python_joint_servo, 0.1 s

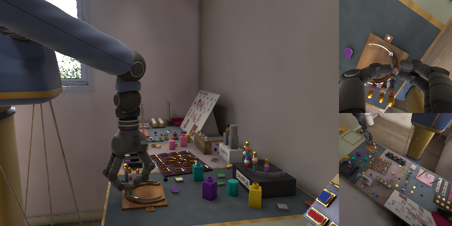R joints 97 91 -124 116 -66 -12 -87, 450 -636 56, 0 -1 -100, -94 -35 0, 16, tips 0 -20 159, 15 18 160, -15 18 160. Torso joints 805. Camera 384 -1392 393, 24 96 -15, 97 -24 -1
arm.servo_j([1.699, 1.582, -2.158, 2.030, -1.156, -0.212, -1.520])
arm.gripper.move(0.016)
arm.move_thumb(0.000, -0.020, 0.159)
arm.move_index(0.015, 0.018, 0.160)
arm.move_middle(-0.015, 0.018, 0.160)
torso.move(0.805)

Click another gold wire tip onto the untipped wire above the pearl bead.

arm.servo_j([1.717, 1.601, -2.118, 2.053, -1.215, -0.199, -1.507])
arm.move_index(0.015, 0.019, 0.160)
